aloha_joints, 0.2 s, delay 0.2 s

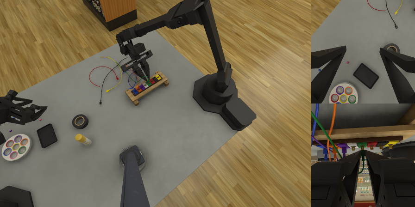R joints 35 32 93 26 106 -155, 264 -221 65, -83 -8 -56, 9 -100 0, 9. L joints 40 -11 128 13 30 157, 336 207 128, 35 -44 -83, -80 -60 -2, 66. Camera -107 -33 647, 38 -24 -90, -53 -85 0
[0.702, -0.190, 2.235, 0.223, 0.521, 2.742, 1.00, 0.619, 0.565, 1.615, 0.448, 1.846, -2.705, 0.13]

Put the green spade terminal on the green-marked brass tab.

[0.702, -0.190, 2.235, 0.223, 0.521, 2.742, 1.00, 0.620, 0.573, 1.615, 0.447, 1.837, -2.707, 0.06]
